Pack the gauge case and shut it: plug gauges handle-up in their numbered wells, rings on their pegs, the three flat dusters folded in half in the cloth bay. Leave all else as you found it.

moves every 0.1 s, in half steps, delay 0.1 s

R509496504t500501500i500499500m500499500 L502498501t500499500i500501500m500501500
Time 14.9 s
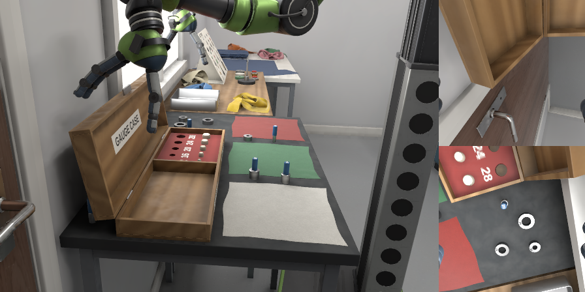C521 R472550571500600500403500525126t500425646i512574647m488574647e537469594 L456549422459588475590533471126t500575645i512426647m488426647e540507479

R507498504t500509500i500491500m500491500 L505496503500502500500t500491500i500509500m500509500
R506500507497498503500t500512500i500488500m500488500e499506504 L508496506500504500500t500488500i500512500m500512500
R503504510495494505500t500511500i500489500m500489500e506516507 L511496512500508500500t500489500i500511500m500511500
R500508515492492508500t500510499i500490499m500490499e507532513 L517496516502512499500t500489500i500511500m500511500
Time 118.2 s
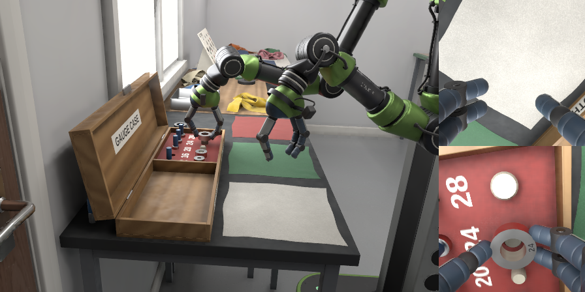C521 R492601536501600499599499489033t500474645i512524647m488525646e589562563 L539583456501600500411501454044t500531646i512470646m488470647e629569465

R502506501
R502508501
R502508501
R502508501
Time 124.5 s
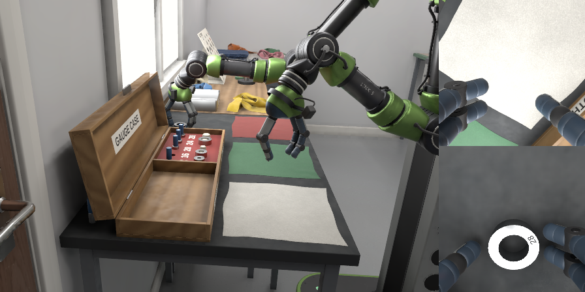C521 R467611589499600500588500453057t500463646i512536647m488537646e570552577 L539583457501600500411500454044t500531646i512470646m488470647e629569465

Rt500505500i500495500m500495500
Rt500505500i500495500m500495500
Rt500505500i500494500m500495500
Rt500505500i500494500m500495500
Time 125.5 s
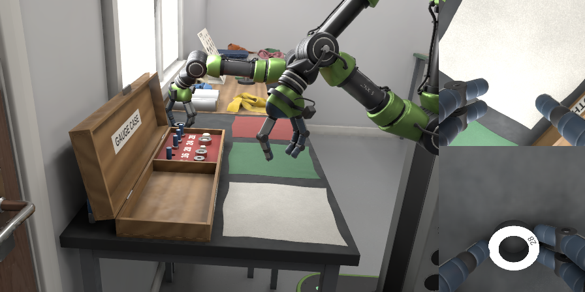C521 R467611589500600500588500453039t500472645i512528646m488528647e570552577 L539583457501600500411501454044t500531646i512470646m488470647e629569465

Ri500486497m500488497
hold
hold
R502490499
R502478499
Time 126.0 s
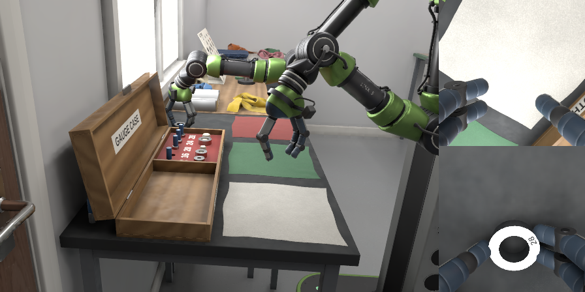C521 R467611589499600500588500453037t500473645i512528647m488528646e570552577 L539583457501600500411500454044t500531646i512470646m488470647e629569465

R502462499
R502450499
R504438499
R505432497
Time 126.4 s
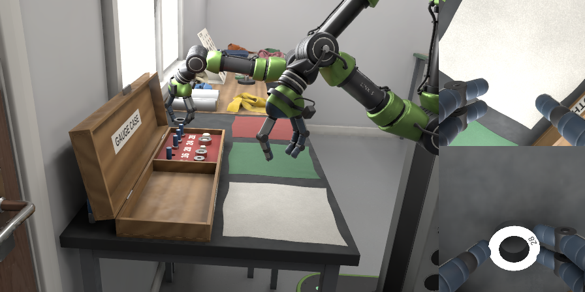C521 R467606589499600500588501453037t500473645i512528647m488528646e570552577 L538583457501600500411501454044t500531646i512470646m488470647e629569465

R515436486500496500500
R525446471500492500500
R541462452499486498500
R554476436499482498500
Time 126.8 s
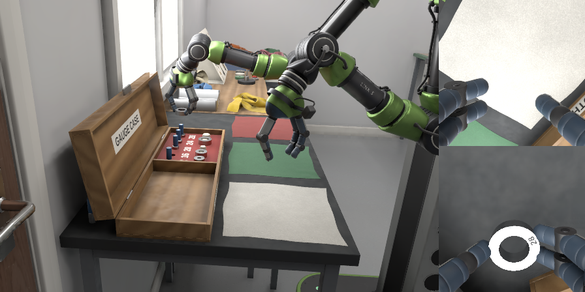C521 R469596586499600500590501456037t500473645i512528647m488528646e571553577 L538583457501600500411501454044t500531646i512470646m488470647e630569465

R565488423499478498500
R571494415500476500500
R571496409500474500500
R566498404500474500500
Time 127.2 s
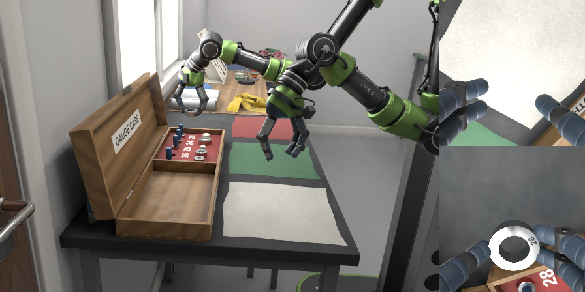C521 R481594572499600500595501468037t500473645i512528647m488528646e582560572 L539583456501600500411501454044t500531646i512470646m488470647e629569465

R558500404499474498500
R546500407499476498500
R536500418499480498500
R530502432500484500500
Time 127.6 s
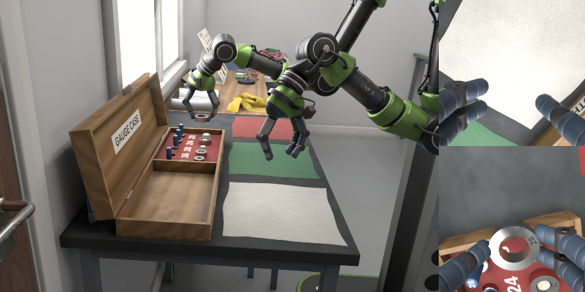C521 R488594559500600500598500480037t500473645i512528647m488528646e587562570 L539583456501600500411501454044t500531646i512470646m488470647e629569465

R522506449500488500500
R515512463500490500500
R511520479
R507526488
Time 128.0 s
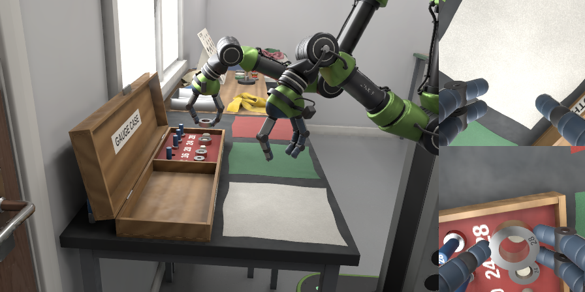C521 R492596551500600501599500487037t500473645i512528647m488528646e590563567 L539583456501600500411501454044t500531646i512470646m488470647e629569465

R505526495
R504524499
R502516499
hold
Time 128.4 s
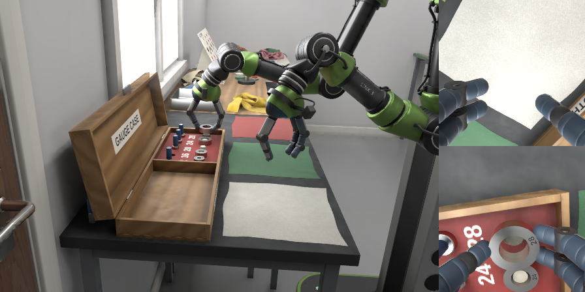C521 R492601549500600501599500488037t500473645i512528647m488528646e592564567 L538583456501600500411501454044t500531646i512470646m488470647e629569465

hold
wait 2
R502498501498500499500
R503500503
R503504503
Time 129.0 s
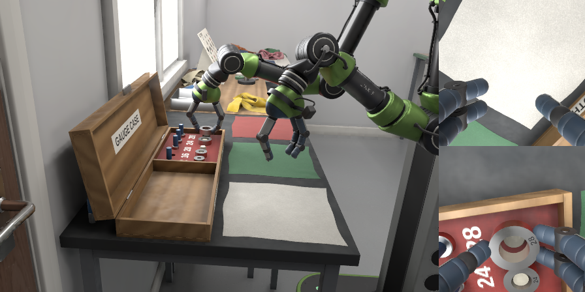C521 R492601549500600500599500488037t500473645i512528647m488528646e592564567 L539583456501600500411501454044t500531646i512470646m488470647e629569465

R503506503
R502508501499500498500
R502508501
R502508499
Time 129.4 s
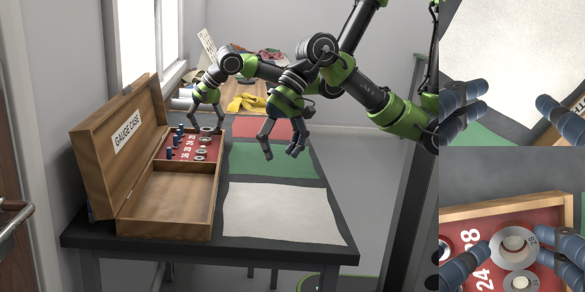C521 R492602550501600499599499488037t500473645i512528647m488528646e592564567 L539583456501600500411501454044t500531646i512470646m488470647e629569465

R502508499
R502508499
R502508499
R502506501
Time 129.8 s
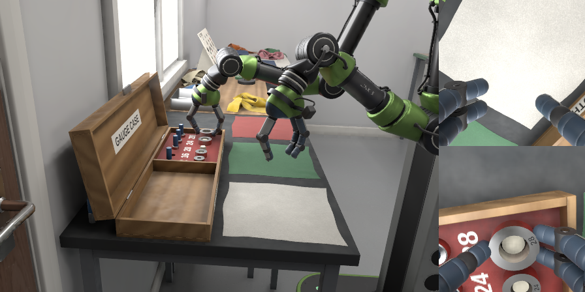C521 R492604550502600499599498488037t500473645i512528647m488528646e592564567 L538583456501600500411501454044t500531646i512470646m488470647e629569465

R502504501
hold
hold
hold
